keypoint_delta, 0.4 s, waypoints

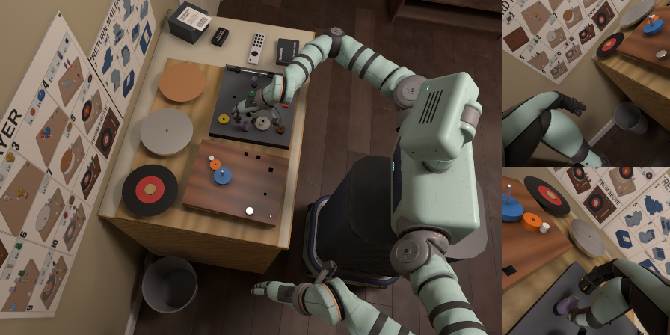R 25 991 584, 0 100 0, -99 0 15, 31, tips 12 18 105, 20 61 106, 6 61 106. L 100 903 48, 0 100 0, 99 0 -16, 81, tips 13 10 103, 18 -89 104, 3 -90 105. Base. Camera 1095, 4 92 39, 100 -4 0

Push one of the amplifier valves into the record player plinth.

R501538500504501499495501500t500500500i500500500m500500500 L500500500500500501500500501 B500500500
